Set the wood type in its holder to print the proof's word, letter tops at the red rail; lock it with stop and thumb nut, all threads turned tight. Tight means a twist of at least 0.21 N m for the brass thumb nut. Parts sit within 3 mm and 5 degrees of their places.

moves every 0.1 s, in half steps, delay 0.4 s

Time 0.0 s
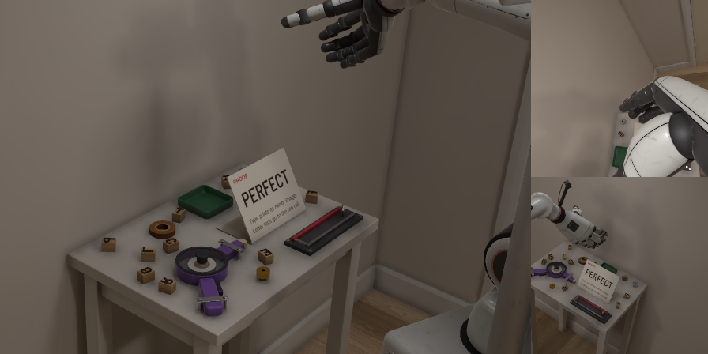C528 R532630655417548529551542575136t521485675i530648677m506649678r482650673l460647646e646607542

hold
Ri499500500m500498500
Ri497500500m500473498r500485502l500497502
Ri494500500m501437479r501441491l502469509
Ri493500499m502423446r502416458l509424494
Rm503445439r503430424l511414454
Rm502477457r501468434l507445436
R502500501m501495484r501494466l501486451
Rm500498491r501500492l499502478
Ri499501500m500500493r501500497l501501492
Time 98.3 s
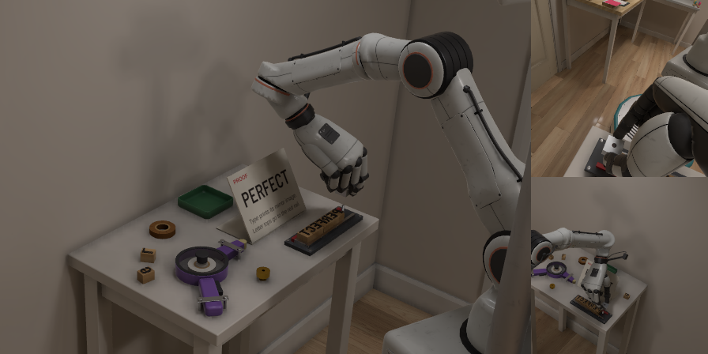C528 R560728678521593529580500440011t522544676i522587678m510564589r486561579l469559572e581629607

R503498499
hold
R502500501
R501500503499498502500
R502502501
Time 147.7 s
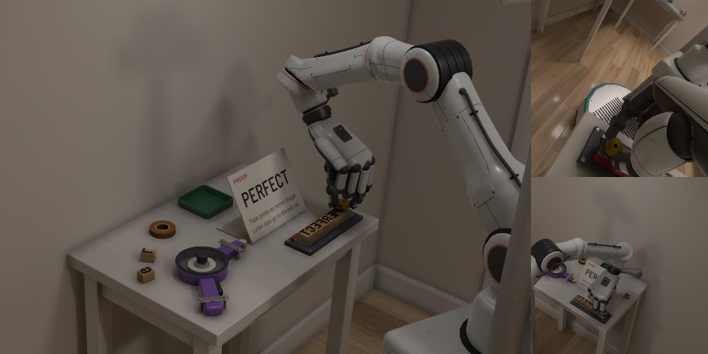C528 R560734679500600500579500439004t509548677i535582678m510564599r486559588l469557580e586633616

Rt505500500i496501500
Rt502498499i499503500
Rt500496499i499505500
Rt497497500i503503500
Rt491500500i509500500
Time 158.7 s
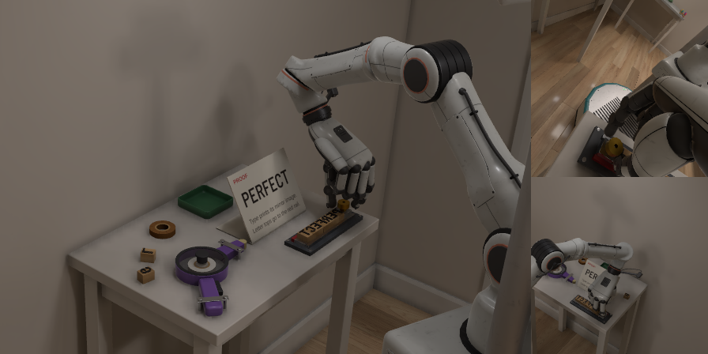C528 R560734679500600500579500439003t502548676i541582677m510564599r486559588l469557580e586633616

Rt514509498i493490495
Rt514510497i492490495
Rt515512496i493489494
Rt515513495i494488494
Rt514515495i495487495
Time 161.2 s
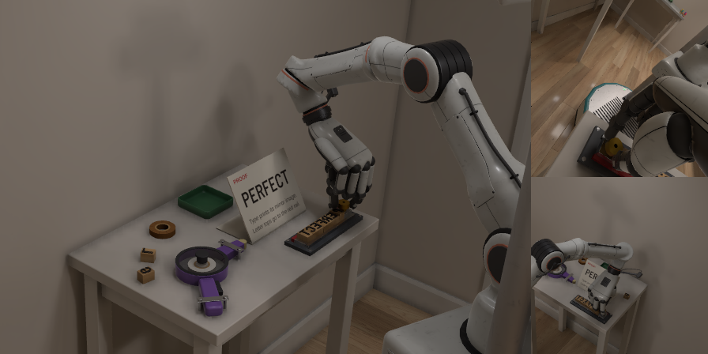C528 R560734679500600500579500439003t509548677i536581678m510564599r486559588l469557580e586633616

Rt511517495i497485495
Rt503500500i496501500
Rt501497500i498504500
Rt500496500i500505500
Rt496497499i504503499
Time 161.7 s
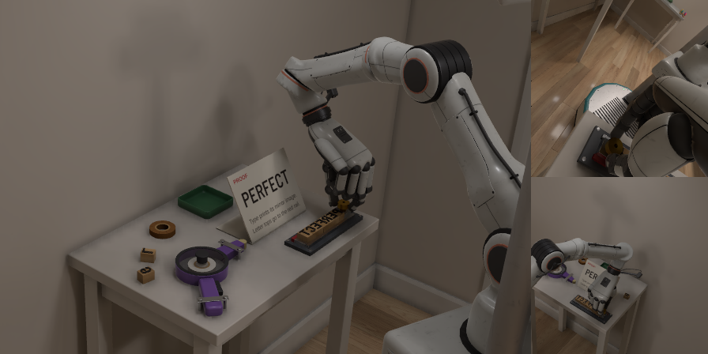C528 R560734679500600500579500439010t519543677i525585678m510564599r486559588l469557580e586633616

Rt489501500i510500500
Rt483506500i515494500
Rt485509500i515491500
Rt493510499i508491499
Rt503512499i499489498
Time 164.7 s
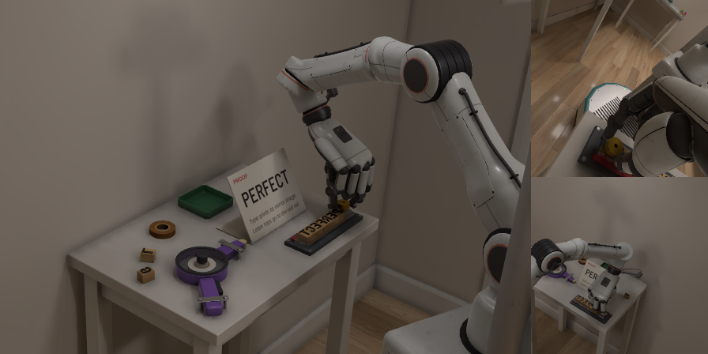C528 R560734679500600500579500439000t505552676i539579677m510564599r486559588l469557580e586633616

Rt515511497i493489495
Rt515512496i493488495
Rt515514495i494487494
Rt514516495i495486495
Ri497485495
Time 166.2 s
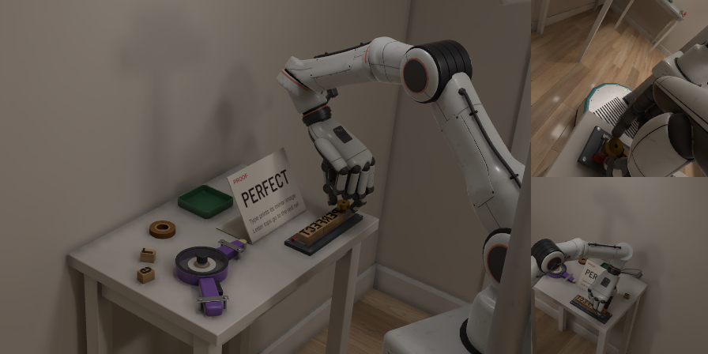C528 R560734679500600500579500439015t513541676i532589677m510564599r486559588l469557580e586633616

Rt514510499i493488496
hold
Rt513509498i493490495
Rt514510498i493490495
Rt515510497i492489495
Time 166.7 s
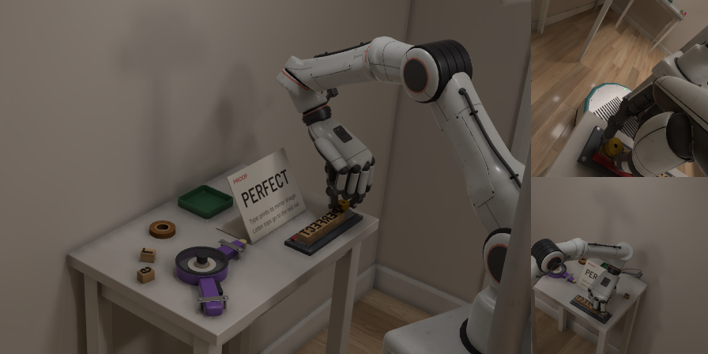C528 R560734679500600500579500439000t505551676i539579678m510564599r486559588l469557580e586633616

Rt516512496i493488494
Rt516513495i494487494
Rt514515495i495486494
Rt512516495i496485495
Rt504500500i496501500
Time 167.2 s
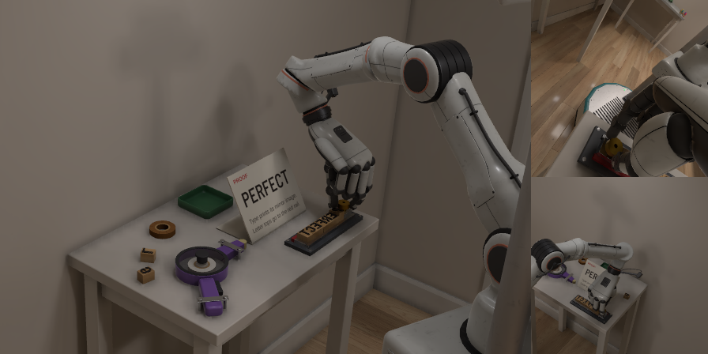C528 R560734679500600500579500439006t510546677i532584678m510564599r486559588l469557580e586633616

Rt502497500i499503500
Rt501496500i500505500
Rt498497500i503503500
Rt491500500i509500500
Rt484505500i515495500
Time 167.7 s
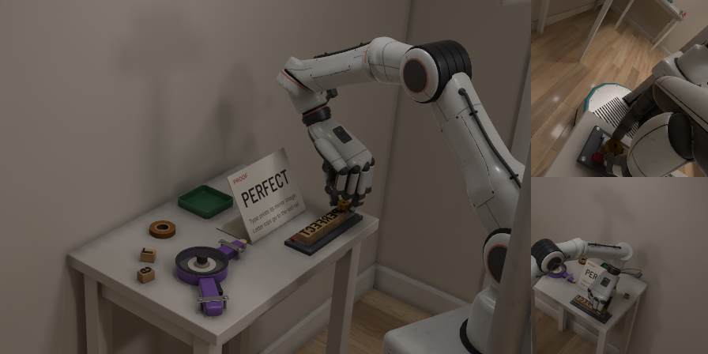C528 R560734679500600500579500439012t520543677i522587678m510564599r486559588l469557580e586633616

Rt483509500i515492500
Rt490510499i509491499
Rt501511499i500489498
Rt510514498i494486496
Rt513515498i492485496
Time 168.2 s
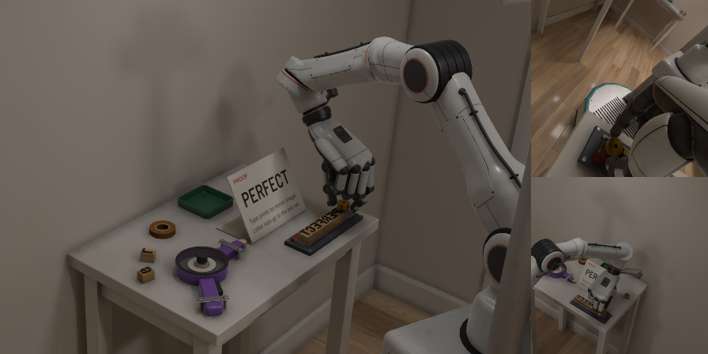C528 R560734679500600500579500439012t509542677i535588678m510564599r486559588l469557580e586633616

Rt513509499i493489496
Rt514509499
Rt514509498i493490495
Rt515510497i493490495
Rt516511496i492489494
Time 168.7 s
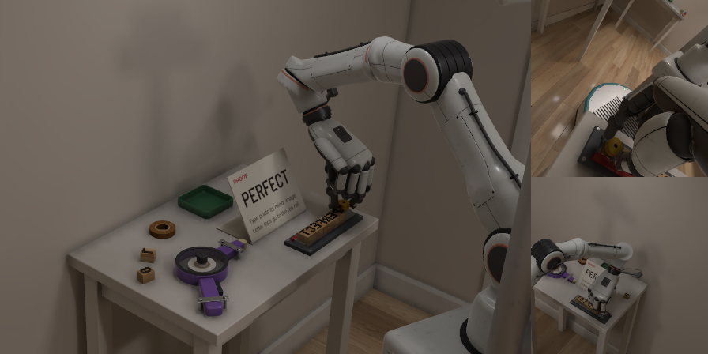C528 R560734679500600500579500439000t505551676i538579678m510564599r486559588l469557580e586633616

Rt517512496i493488494
Rt517513496i494487495
Rt516514496i495486495
Rt515515496
Rt509497500i498502500
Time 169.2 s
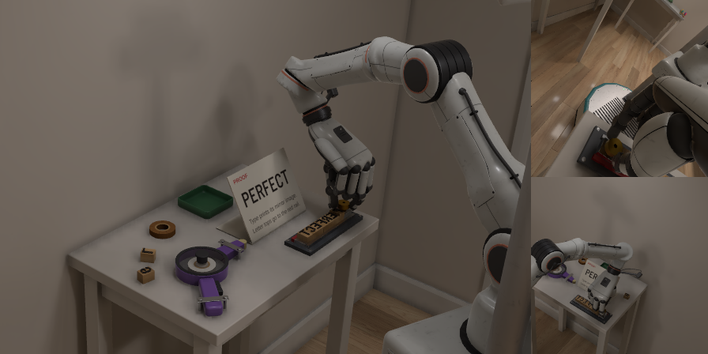C528 R560734678500600500579500439005t509547676i531584678m510564599r486559588l469557580e586633616

Rt508494500i500505500
Rt506494500i501505500
Rt495498500i506502500
Rt487503500i513498500
Rt483508500i516493500
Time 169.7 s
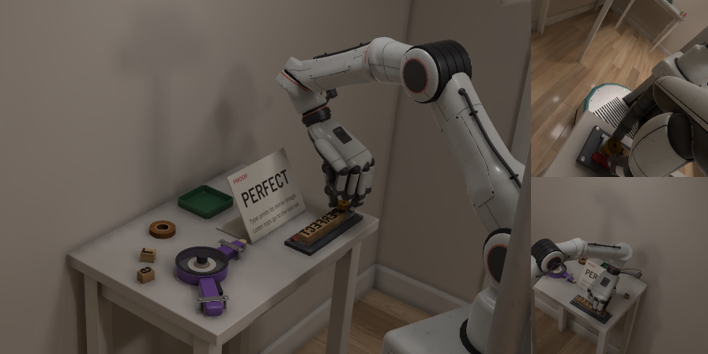C528 R560734678500600500580500440011t517543676i522587678m510564599r486559588l469557580e586633616

Rt487510500i512491500
Rt496510500i503490499
Rt507513499i496488497
Rt512515498i492485495
Rt514510499i494489496
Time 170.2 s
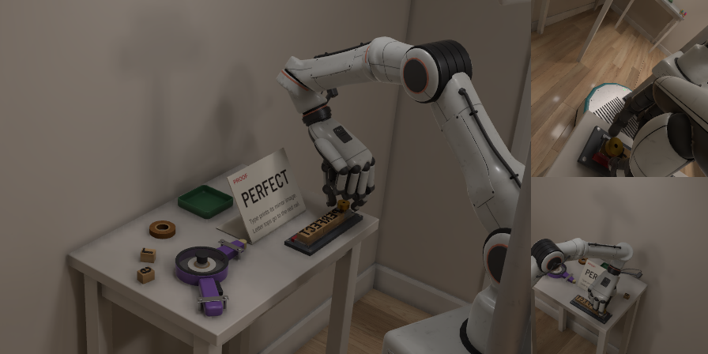C528 R560734679500600500579500439009t506544676i538586678m510564599r486559588l469557580e586633616

Rt513509499i494489496
Rt514509498i494489495
Rt515510497i493489495
Rt516510497i492489495
Rt517511497i492489495
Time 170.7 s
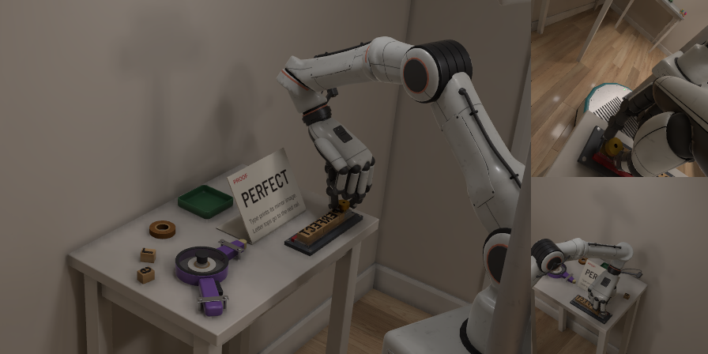C528 R560734679500600500579500439000t506550676i538579678m510564599r486559588l469557580e586633616

Rt516513496i493488495
Rt516514496i494487495
hold
Rt510515496i498486495
Rt507506498i499494498
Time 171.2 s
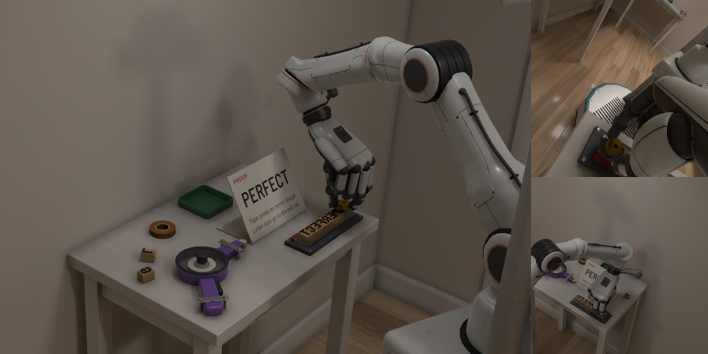C528 R560734679500600500580500439006t510546676i530584678m510564599r486559588l469557580e586633616

Rt506497499i499503499
Rt506494500i499506500
R503498502i500505500
hold
hold
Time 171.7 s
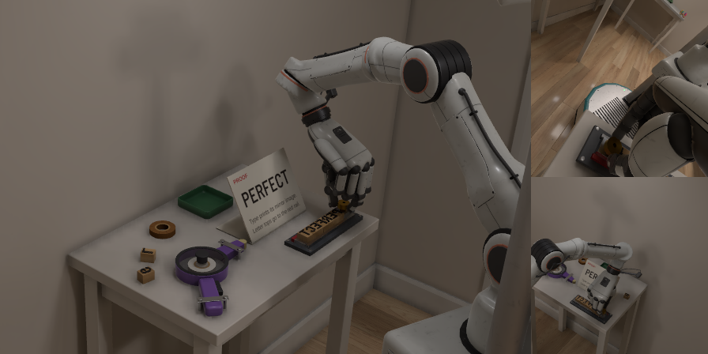C528 R560734678500600500580500440009t515544676i523586678m510564599r486559588l469557580e586633616

hold
Rm500500501r500500501l500500501
Rt500501500i499501500m499498505r500500503l500500502
Rt500501501m499498506l500500502
R501498498500498500500t500498501i499504501m499499505r500500503l500500502
R500498500500488500500i499503500r500499502
R500498500500476500500m500500501l501499501
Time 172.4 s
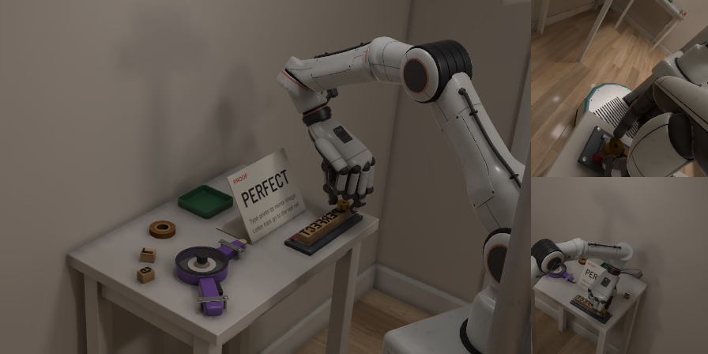C528 R560734679500600500579500439017t521539676i522592678m509563600r486559589l469557581e586633616

R500498500500470500500r500499501l501499501
R500498500500470500500r500499501l501499501
R501498498502470501500r500499501l501499501
R503498499502472501500
R501498498500482500500
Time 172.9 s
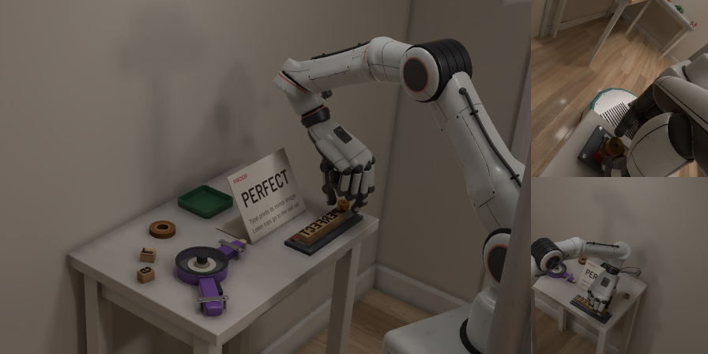C528 R560734679500600500588500452020t521537677i522595678m509562605r486558593l469556583e585631614

hold
hold
R503498499
Rt501504500i500499501
Rt500509500i500494501
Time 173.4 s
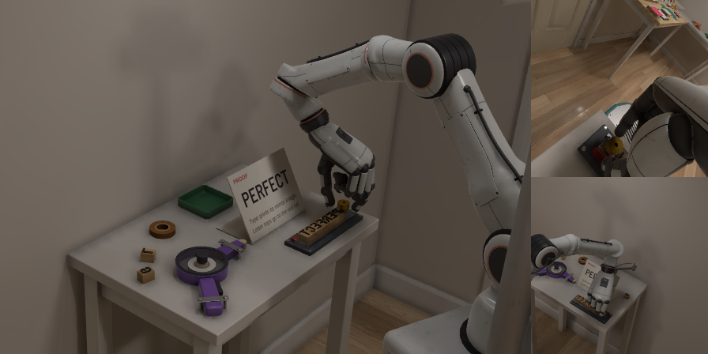C528 R560734679500600500595500470020t521537677i522595678m509562605r486557594l470555584e585628610

Rt500513500i501489500
Rt500504499i500495499
Rt501512496i501488496m500500497r500500498l500500498
Rt503524491i504477491m500499495r500500496l501500496
Rt504533488i506469488m500500495r500500496
Ri505470488m500500495r500500496l501501496
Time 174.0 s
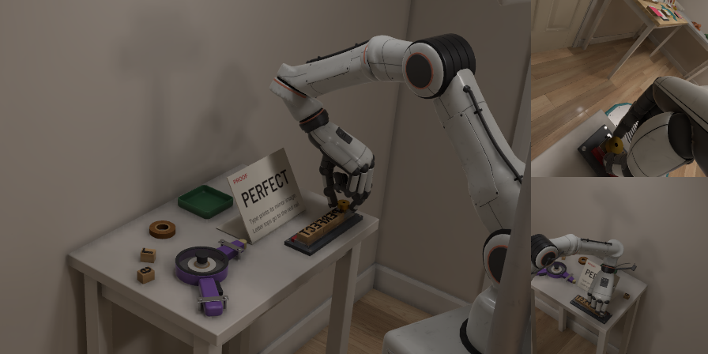C528 R560734679500600500595500470010t521544678i522590679m509562605r486557594l470555584e585628610

Rt503530489i503472489m500500495r500500496l501501496
Rt503527491i502475491m500500496r500501496
Rm500500496r500501496l500501497
Rt505533488i505470488m500500496r500501496l500501497
R501498498500508500500m500500496r500501496l500501497
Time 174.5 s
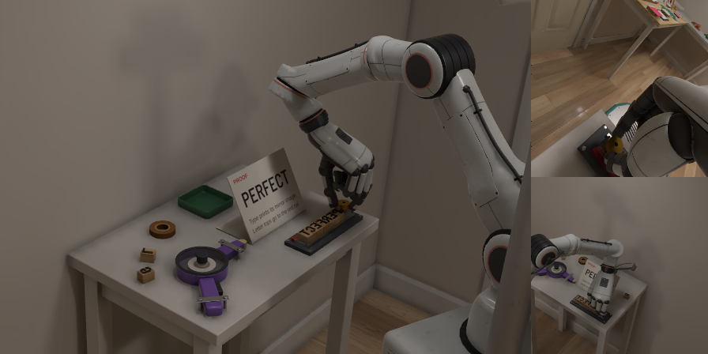C528 R560734679500600500595500470008t520545676i522587677m509562598r486557588l470556578e585629610

R501498498500516500500m500500496r499501496l500501497
R501496498500520500500m500501497r499501497
R501496498500518500500
R501498498500512500500t507533488m500502498r500502499l500501499
hold
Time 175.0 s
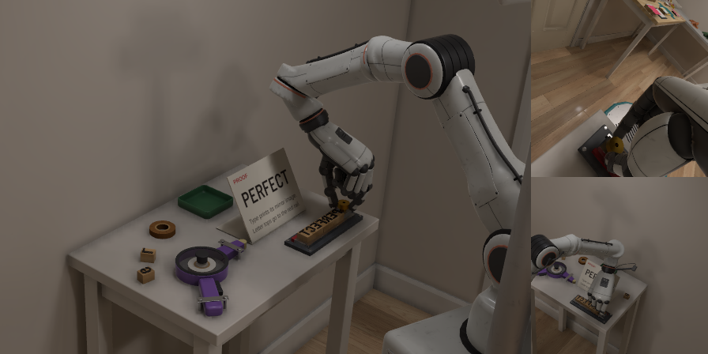C528 R560734679500600500594500465008t519545676i522588677m509562592r486558582l470558574e585629611

hold
R503496499502508501500
R503496499502518501500t508532488r499501499
R503498499500520500500
R502498501500520500500
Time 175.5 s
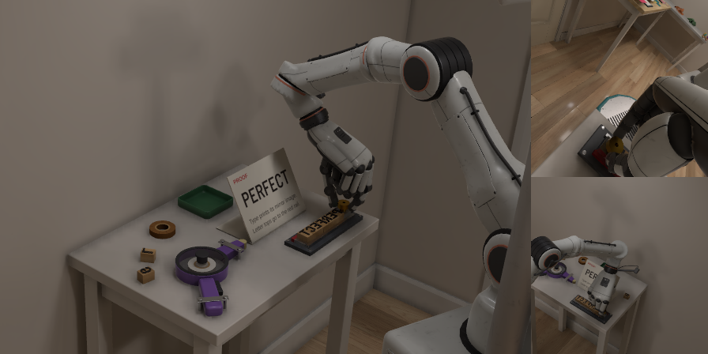C528 R560734679500600500590500457009t518546676i522588677m509564589r486560580l469559572e585631613

R504496500499512502500
R504496500
Rt510533488i505471489r500501500
hold
R503498499500504500500
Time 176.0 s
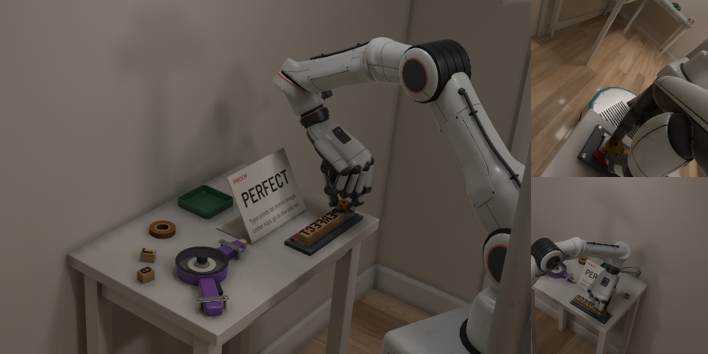C528 R560734679500600500583500444009t518546676i522587677m509564589r485561579l469559572e585633615

R503498499500516500500
R504498500500526500500
R504498500500520500500
hold
hold
R503498499502510501500t512533488i505472489
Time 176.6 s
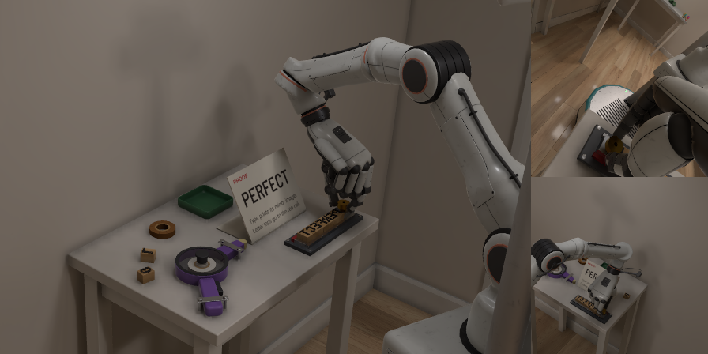C528 R560734679500600500578500438009t518546676i522587677m509564589r486561579l469559572e586634617

R503496499502518501500
R503498499500514500500
hold
hold
R503498499499508502500
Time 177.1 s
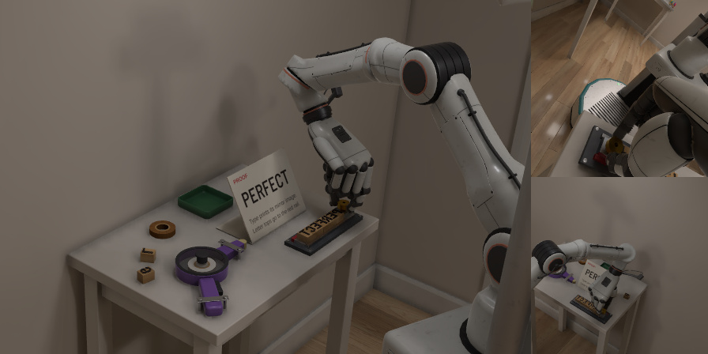C528 R560734679500600500571500430008t518546676i522587677m509564589r486561579l469559572e586635618

R503498499499514502500
R503498499500512500500t513533487
hold
hold
R501496498502508501500
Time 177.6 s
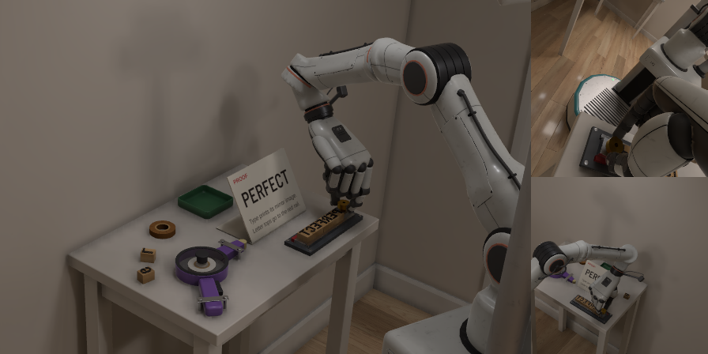C528 R560734679500600500566500425008t518546676i523587677m509564589r486561579l469559572e587636619

R501496498502514501500t514533488
hold
hold
hold
hold
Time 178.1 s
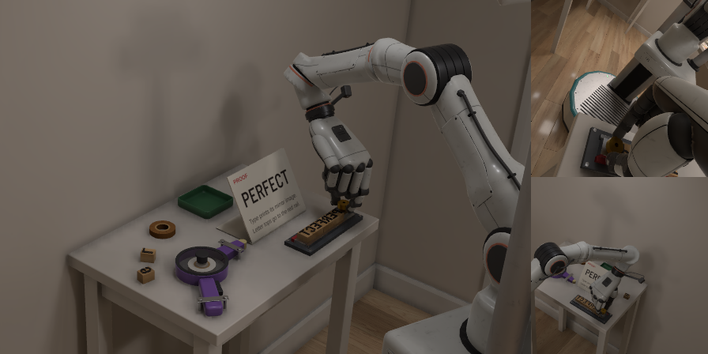C528 R560734679500600500561500421008t518546676i523587677m509564589r486561579l469559572e587636620

Rt507517495i501486495
R503494499t499500500i500499500
Rt500499500i500501500
R501492498t500499500i500501500
Rt501499500i500502500
R501488498t501498500i500502500
R502464497503502502500t502490500i500509500m500498506r500497504l501498505
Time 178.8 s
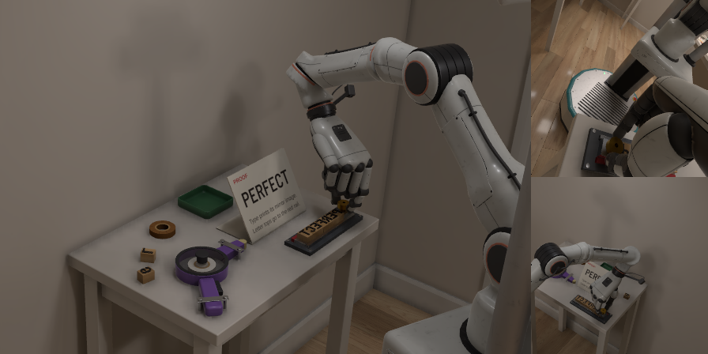C528 R560734679500600500559500419012t518544676i523589678m509564589r486561579l469559572e588636620

R500434493508502505500t502485500i499514500m500499506r501496505l500498504
R496408483515504510500t502484500i499516500m500497511r500497509l501497508
R489400472517508511500t501490500i499509500m500499510r500499505l501499504
R478402456518516513500t501496500i500504500m499500508r500500504
R466416438515524514500i500501500m499501505r500500503l501500502
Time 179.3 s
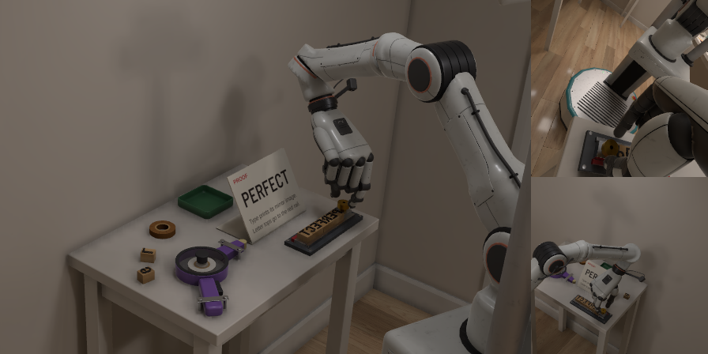C528 R560726679498600504558504419025t520534676i522598678m509563593r486558583l469557575e590631616

R455454422509530513500
R445490415501536510500r500500503l500500502
R457520433494530506500r500500503l500500503
R475534458492520502500r500500503
R488526481492510502500
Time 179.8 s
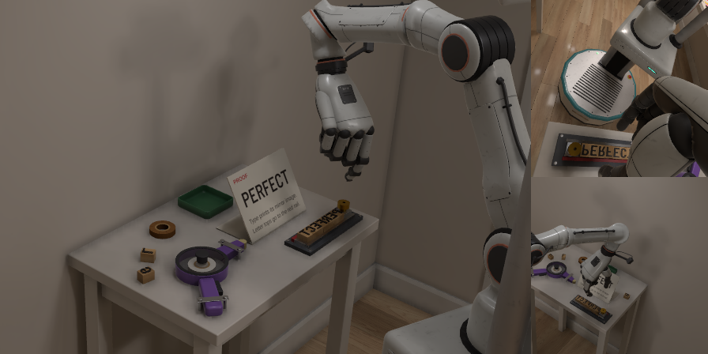C528 R552704666489597521542524412039t521525676i522608678m508562605r486557590l470556581e599614597

R497510493l501500501
hold
hold
hold
hold
